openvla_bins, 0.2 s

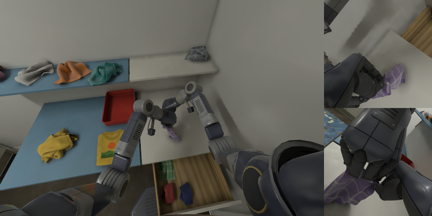R 38 47 761, -5 62 79, -100 2 -8, 0, tips 22 51 120, 22 62 127, 4 43 120, -12 48 121, -27 50 109. L 38 98 702, 1 46 89, -100 6 -2, 0, tips 16 -37 123, 18 -51 126, 5 -45 125, -12 -47 122, -27 -49 109. Base. Head -10 52. Camera 1548, 0 -61 -79

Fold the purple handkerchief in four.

125 125 124 128 129 129 0 128 128 128 128 128 128 128 128 128 128 128 128 128 128 128 126 124 123 130 130 128 0 128 128 128 128 128 128 128 128 128 128 128 128 128 128 128 128 128 128 128 128
